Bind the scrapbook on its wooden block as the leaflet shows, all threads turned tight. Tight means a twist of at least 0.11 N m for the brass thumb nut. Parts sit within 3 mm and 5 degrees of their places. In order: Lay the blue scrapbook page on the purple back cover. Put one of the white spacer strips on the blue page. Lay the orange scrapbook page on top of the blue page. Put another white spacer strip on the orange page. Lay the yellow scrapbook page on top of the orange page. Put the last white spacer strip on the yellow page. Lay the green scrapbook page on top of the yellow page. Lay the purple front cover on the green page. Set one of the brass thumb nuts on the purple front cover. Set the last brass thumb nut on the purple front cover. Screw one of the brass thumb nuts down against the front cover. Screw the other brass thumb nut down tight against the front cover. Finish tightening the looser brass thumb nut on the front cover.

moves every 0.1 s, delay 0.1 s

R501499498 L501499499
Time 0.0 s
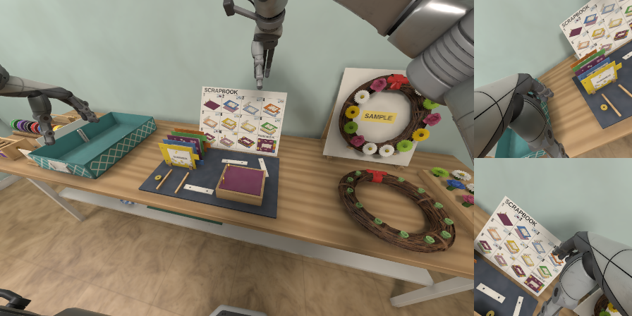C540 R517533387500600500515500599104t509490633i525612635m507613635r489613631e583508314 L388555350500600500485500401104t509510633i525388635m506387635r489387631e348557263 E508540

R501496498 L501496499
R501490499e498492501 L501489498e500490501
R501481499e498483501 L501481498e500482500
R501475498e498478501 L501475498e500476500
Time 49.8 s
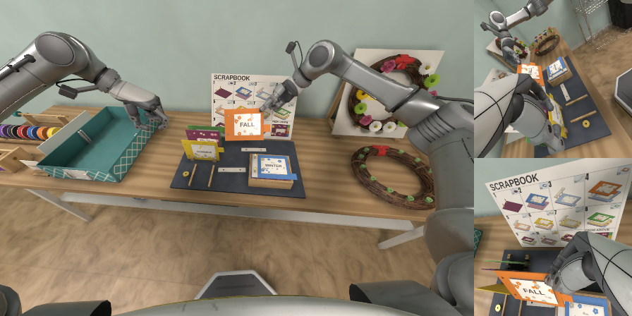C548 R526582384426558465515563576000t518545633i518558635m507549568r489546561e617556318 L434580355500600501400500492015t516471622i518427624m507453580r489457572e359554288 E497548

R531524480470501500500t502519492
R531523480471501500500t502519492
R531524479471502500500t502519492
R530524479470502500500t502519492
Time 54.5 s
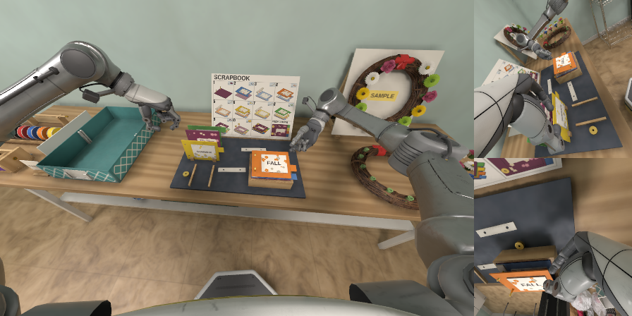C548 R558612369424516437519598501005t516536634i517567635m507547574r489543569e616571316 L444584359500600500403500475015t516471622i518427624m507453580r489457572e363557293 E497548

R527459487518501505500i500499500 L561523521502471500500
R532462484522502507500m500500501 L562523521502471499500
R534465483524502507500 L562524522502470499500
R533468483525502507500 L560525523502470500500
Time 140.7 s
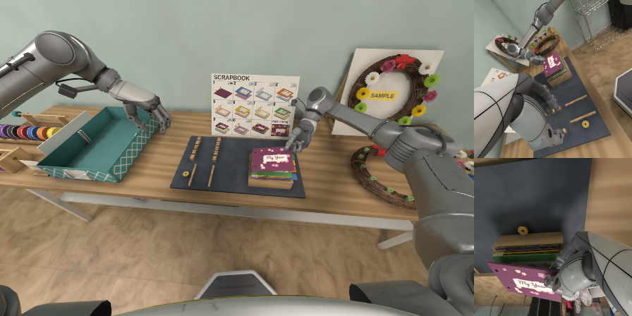C548 R550612361431516429526596496000t517543634i519557636m507549568r488547560e613570318 L434580355500600500400500492036t514476634i525424635m507423635r489456571e359552288 E497548

R500500499e495493506
Re497496503
hold
hold
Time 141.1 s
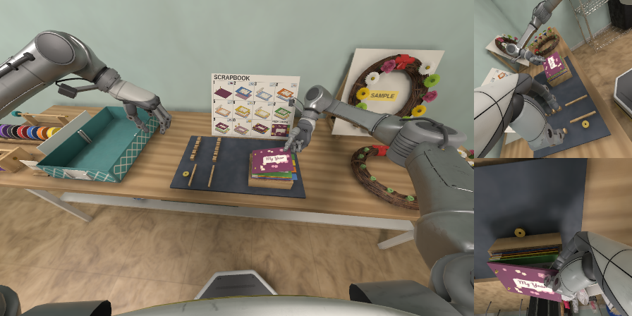C548 R549613362432519429531595496000t517543634i519557636m507549568r488547560e612567319 L434580355500600500400500492036t514476634i525424635m507423635r489456571e359552288 E497548

Rt502515495i502483493
Rt501505498i501494498
Rt500500499i501500500
Rt500500499i501501500
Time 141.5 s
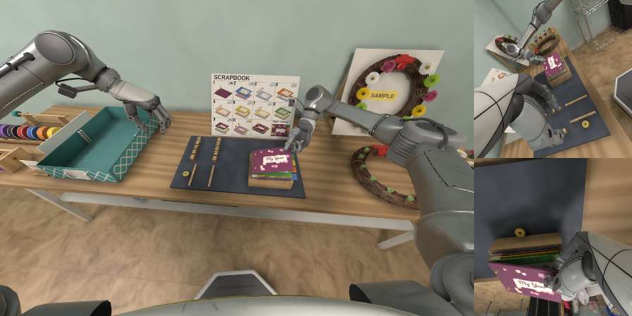C548 R549613362432519429531595496000t517542634i518557636m507549568r488547560e613567319 L434580355500600500400500492036t514476634i525424635m507423635r489456571e359552288 E497548

Rt500500499i500501500
Rt500499500i500501500
Rt500498500i500503499
Rt499494501i499508499m500499503r500498503
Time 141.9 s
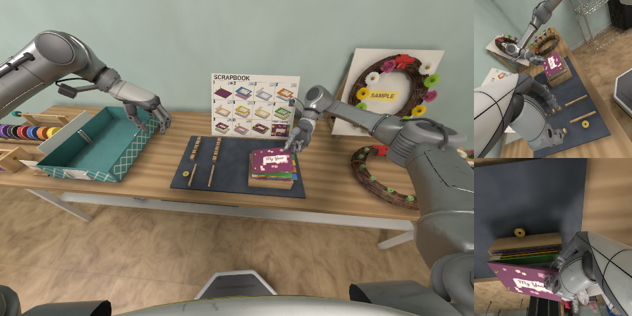C548 R549613362432519429531595496000t517540633i518559636m507549568r488547560e612567319 L434580355500600500400500492036t514476634i525424635m507423635r489456571e359552288 E497548

Rm500498505r500499505
Rt500497500i499504500m500499508r500499506
Ri499501500r501499506
R500498499i499499500m500501504r501499505
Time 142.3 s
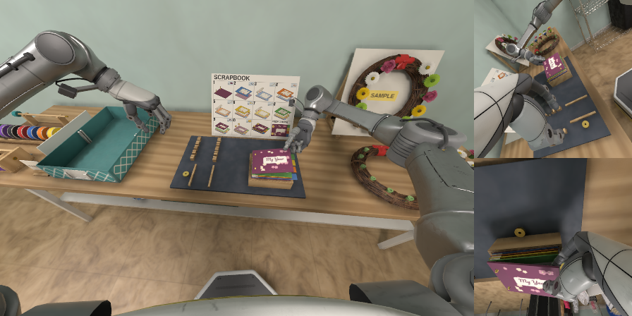C548 R550613362432519429531595496006t516535634i517567635m507547573r489546565e612567319 L434580355500600500400500492036t514476634i525424635m507423635r489456571e359552288 E497548

R500497499m500500502r500498504
R500495499m499500502r500499503
R500495499t500500501m499500502
R504496503m500500502
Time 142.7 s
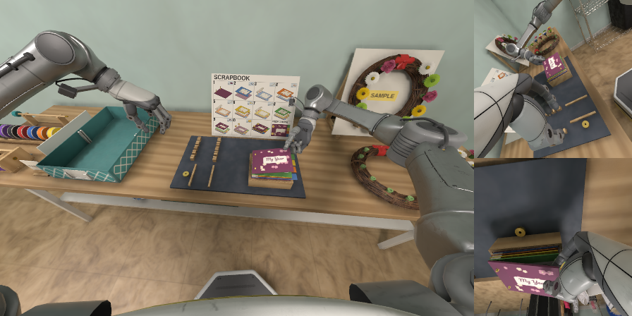C548 R549612362432519429531595496005t516535634i517567635m507547577r489544570e613567319 L434580355500600500400500492036t514476634i525424635m507423635r489456571e359552288 E497548

R509498507m500500502 L501500499500499500500
R510499510 L502504499500495500500
R510498510 L503511498501489500500
R510492508e491493509 L504518497501481500500
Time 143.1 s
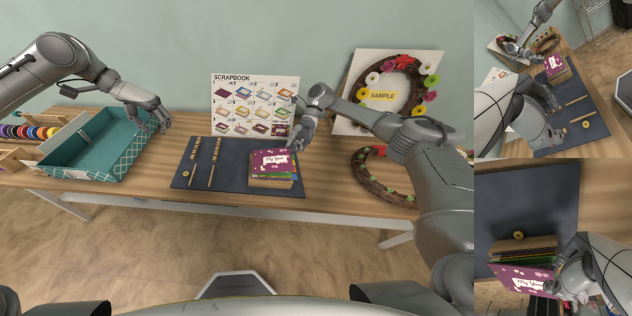C548 R552611365432519429531595496005t516535635i517567635m507547580r489544571e611566321 L434581355500600500401500489036t514476634i525424635m507423635r489456571e359553288 E497548

R512484506e496485505 L506523496500476500500
R515471501503500501500e507479499 L508526496500474500500
R519461496506501502500e519473491 L508527497501473500500
R528463491514503506500e537473476 L508526497501473500500
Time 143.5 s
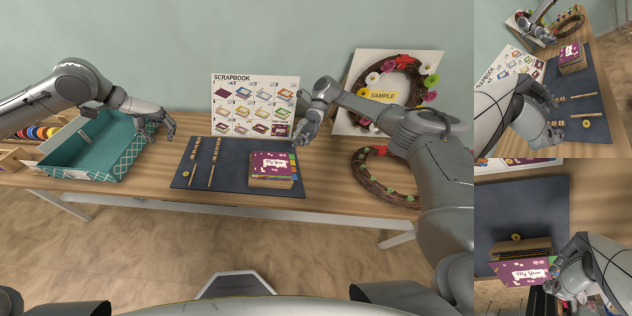C548 R558604368432520429530595497005t516535635i517566635m507547580r489544571e612560321 L437590354500600499409499458036t514476634i525424635m506423635r489456571e355555282 E497548

R536471486521504510500e550479457 L509526496501473500500
R540477484525504512500e552484448 L510527496501473500500e502515500
R540478484526504513500e546491445 L509527497501473500500e507534503
R539479485525505513500 L508527497501473500500
